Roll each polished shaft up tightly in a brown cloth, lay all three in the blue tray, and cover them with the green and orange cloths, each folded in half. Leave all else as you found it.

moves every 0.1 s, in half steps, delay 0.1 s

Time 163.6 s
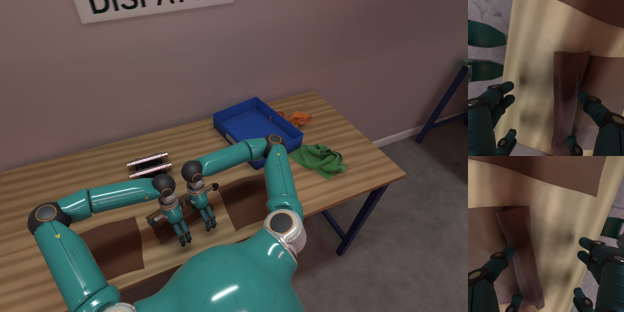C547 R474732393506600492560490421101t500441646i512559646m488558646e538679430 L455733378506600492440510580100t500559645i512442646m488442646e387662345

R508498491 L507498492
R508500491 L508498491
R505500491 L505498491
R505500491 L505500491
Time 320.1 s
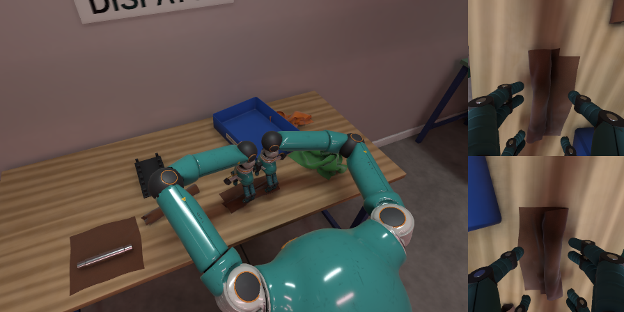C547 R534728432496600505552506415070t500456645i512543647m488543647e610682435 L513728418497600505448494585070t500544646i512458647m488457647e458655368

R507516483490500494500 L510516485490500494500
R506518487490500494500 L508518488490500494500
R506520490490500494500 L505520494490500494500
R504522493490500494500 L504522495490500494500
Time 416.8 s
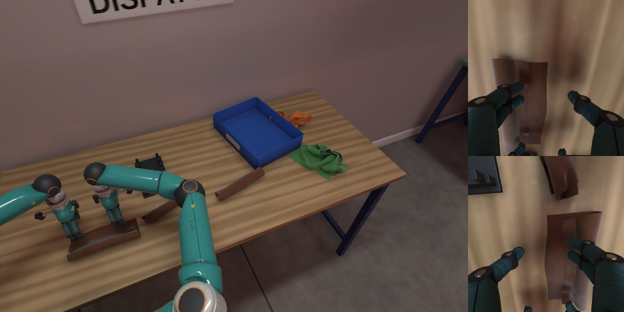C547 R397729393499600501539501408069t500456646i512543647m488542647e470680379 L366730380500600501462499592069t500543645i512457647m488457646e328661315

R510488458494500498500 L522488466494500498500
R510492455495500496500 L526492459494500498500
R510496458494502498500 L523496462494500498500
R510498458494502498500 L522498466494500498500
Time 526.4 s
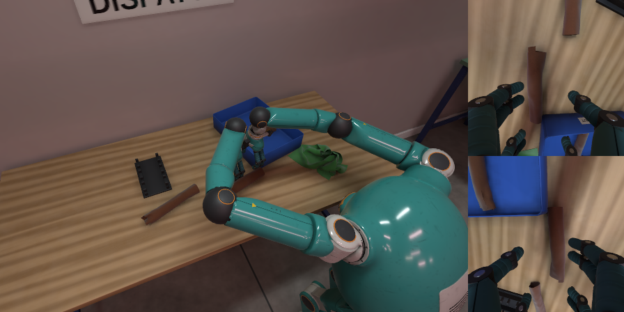C547 R520711448491599512557515420070t500456645i512543646m488543647e598668447 L500712433491599513442485580069t500544646i512458647m488457647e495654351

R499514492495500496500 L501514490494500498500
R502522494495500496500 L501522496493500496500
R503532497493500496500 L501532498494500495500
R501538498493500496500 L501538498495500496500
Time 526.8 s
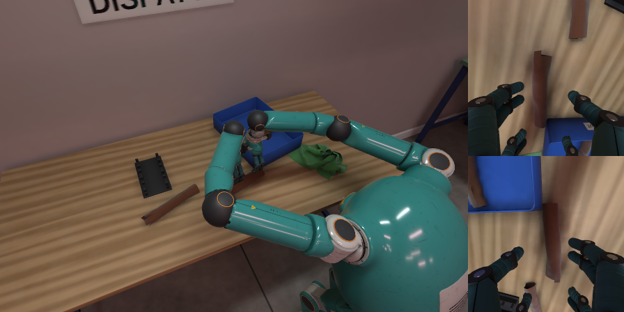C547 R520715445494599509558511419070t500456645i512543646m488543647e597671445 L500716431494599509442489581069t500544646i512458647m488457647e495656351

R501540498495500496500 L501540498495500496500e499506507
R501540498495500496500 L501542498495500496500
R500538500495500496500 L500536500494500498500
R500534500497500497500 L500534500
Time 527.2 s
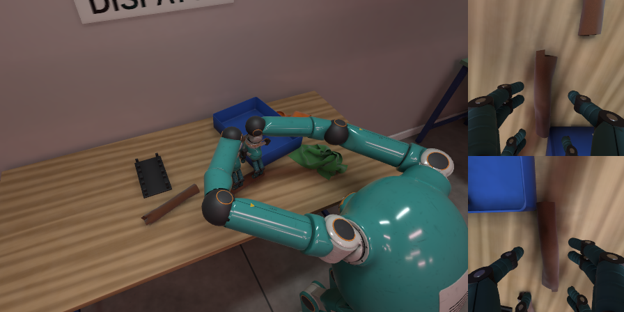C547 R520724445497600505558505419070t500456645i512543646m488543647e596676445 L500724430497600505442494581069t500544646i512458647m488457647e494658354

R500520500 L500520500498500499500
hold
L500500500
hold
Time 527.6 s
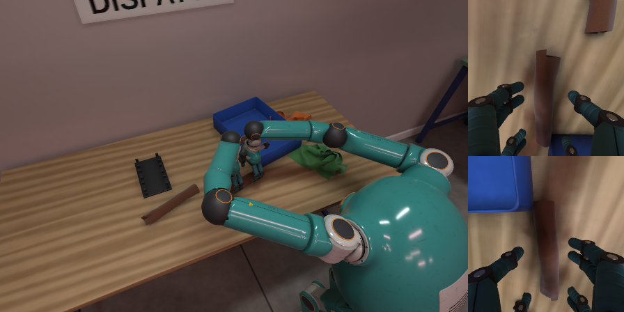C547 R520727445498600504558504419070t500456645i512543646m488543647e596677445 L500728430498600504442496581069t500544646i512458647m488457647e494659354

R502502501
R502506501498500499500 L502504501
R502510501498498499500 L503510500498498499500
R503514503498498499500 L506518500
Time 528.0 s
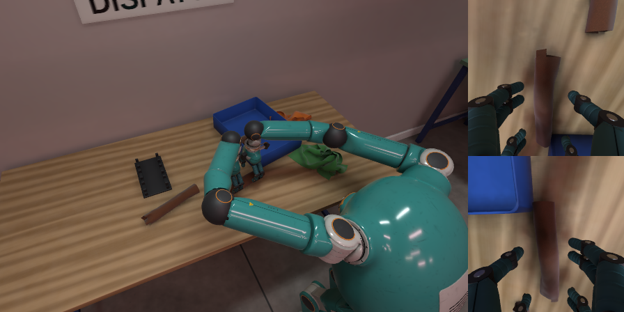C547 R521728445498600503559504419070t500456645i512543646m488543647e596678445 L501729430498600503441496581069t500544646i512458647m488457647e494659355

R505520504498498499500 L504522501498498499500
R503522503496498499500 L506524502497498497500
R503524503496498499500 L504526501497498497500
R503526500498498499500 L503526500498498499500
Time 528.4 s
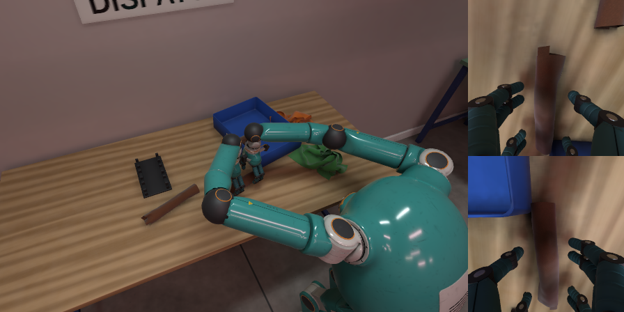C547 R521732446499600501560501420070t500456645i512543646m488543647e596680446 L502733431500600501440499580069t500544646i512458647m488457647e494661356

R503526500498498499500 L503526500498498499500
R500524500498498499500 L502524501
R499522502 L500522500
R500516500 L500518500
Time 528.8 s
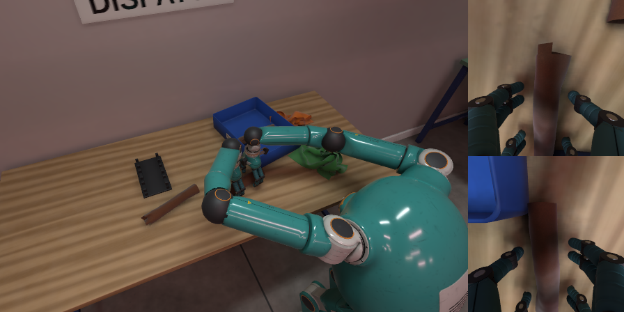C547 R521738446500600500561500421070t500456645i512543646m488543647e596684445 L502739431500600501439500579069t500544646i512458647m488457647e494664358

R501512498 L500514500
L500508500
hold
Li500499500
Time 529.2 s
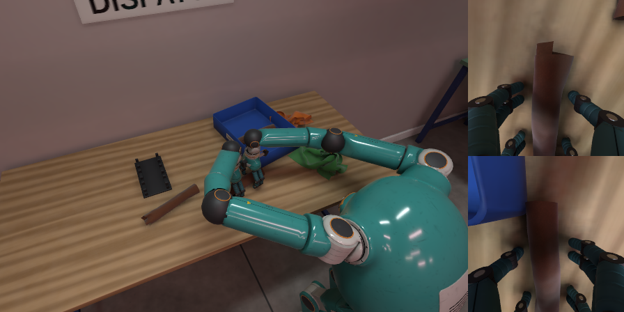C547 R522740446500600500561500421070t500456645i512543646m488543647e596684446 L502741431500600501439500580069t500544646i512458647m488457647e493664358

hold
Rt500504500i500496500m500496500 Lt500496500i500504500m500504500
Rt500512500i500488500m500488500 Lt500488500i500512500m500512500
Rt500512500i500488500m500488500
Rt500512500i500488500m500488500 Lt500488500i500512500m500512500
Rt500512500i500488500m500488500 Lt500488500i500512500m500512500
Rt500512500i500488500m500488500 Lt500488500i500512500m500513500
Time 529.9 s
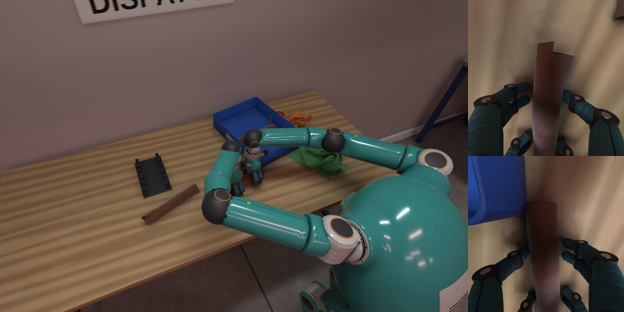C547 R522740446500600500561500421044t500469646i512530647m488530647e596684446 L502741431500600500439500580044t500531646i512469647m488470647e493664358

Rt500506499i500496499m500496499 Lt500494499i500505499m500505499
Rt500516495i500488497m500488497 Lt500484494i500513496m500513496
Rt500525490i500481494m500480493 Lt500475489i500520493m500520493
Rt500526488i500480493m500478492 Lt500474489i500521493m500521493
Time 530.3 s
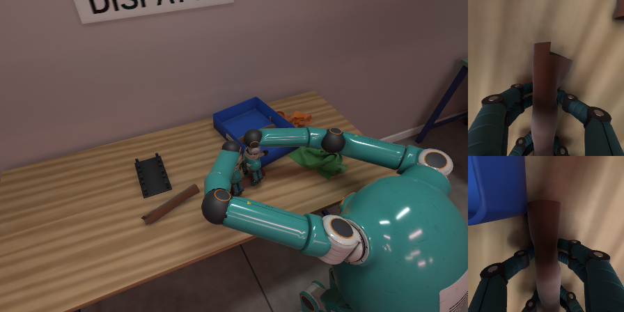C547 R522740446500600500561500421027t500478645i512521646m488523646e596685446 L502742431500600501439500580027t500522645i512477646m488478646e493664358

R500500500t500525489 Lt500474489
Rt500523490
Rt500522491i500481493m500478493 Lt500480491i500516494m500518494
Rt500521491m500479493 Lt500483493i500515495m500516495
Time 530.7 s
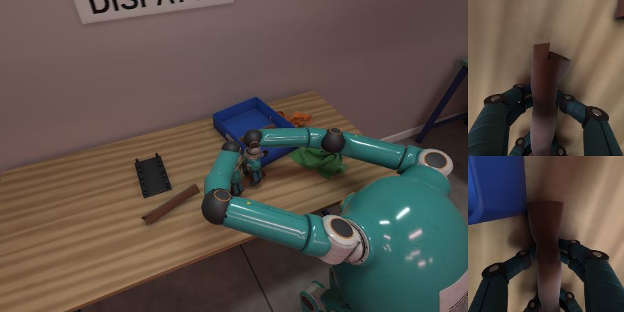C547 R522740446500600500561500421025t500480644i512521646m488524647e596685446 L502742430500600500439500580020t500518644i512480646m488480646e493664358

Ri500482493 Lt500485494i500513496m500514496
Rt500520491m500480493 Lt500486495i500512497m500513496
Rt500520492i500483494 Lt500487496i500511497m500512497
R500498500t500519492m500481494 Lt500488496i500510497m500511497
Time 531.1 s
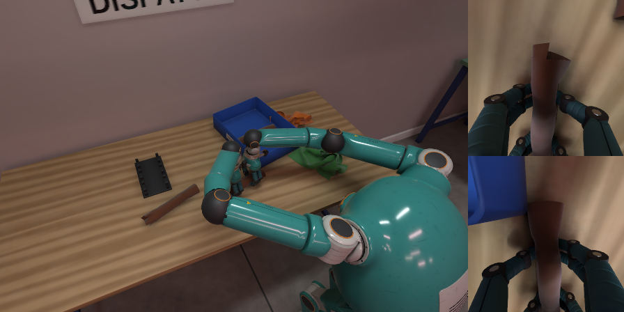C547 R522740446500600500561500421024t500481644i512520646m488523647e596685446 L502742431500600500439500580020t500518644i512480646m488480646e493664358

Ri500485495 Lt500489496
Rt500517493m500482494 Lt500490496i500509497m500509497
Ri500486495m500483494 Lt500491497i500508498m500508498
Rt500516494m500483495 Lt500492497i500507498m500507498
Ri500486496m500484495 Lt500493497i500506498
Rt500515494i500487496 Lt500493498
Lt500493498i500506499m500506499
hold
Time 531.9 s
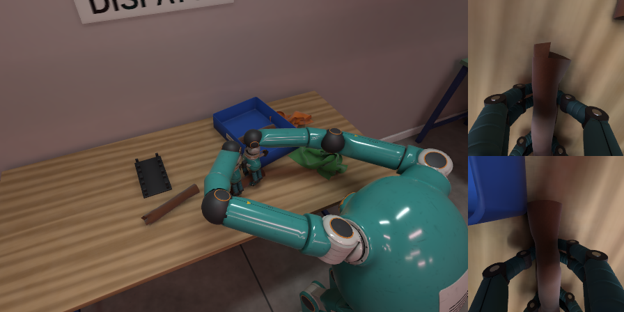C547 R522740446500600500561500421023t500481644i512520646m488522647e596685445 L502741431500600501439500580022t500519645i512480646m488480646e493664358

Rt500514495i500488496m500485495
Lm500506498
Lt500494498i500505498
Ri500489496m500486495 Li500504499m500505499
Rt500513495m500486496 Lt500495499m500504499
Ri500489497 Lt500496499
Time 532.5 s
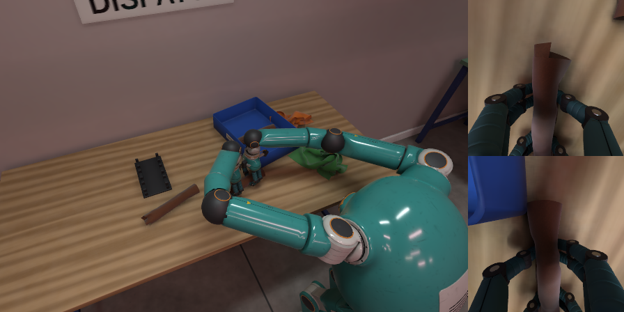C547 R522740446500600500561500421023t500481644i512520646m488522647e596685445 L502741431500600501439500580022t500520645i512480646m488480647e493664358

Li500503499
Rm500487496
Ri500490497 Lt500496499m500503499
R500496500t500512496 Lt500497499
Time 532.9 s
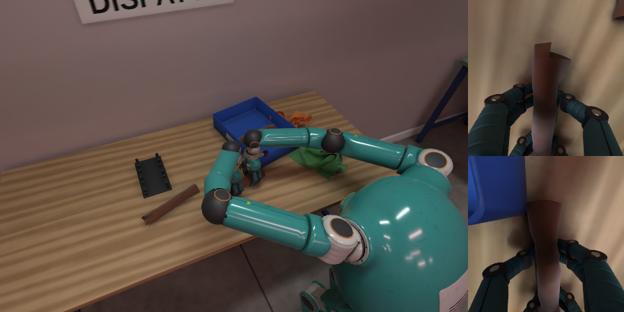C547 R522740446500600500561500421023t500481644i512519646m488522647e596685445 L502741431500600501439500580023t500520645i512480647m488480647e493664358

Ri500491497m500488496
R500496500t500511496
Lt500496499m500504499
Lt500495499
Rt500510497m500489497 Li500504499
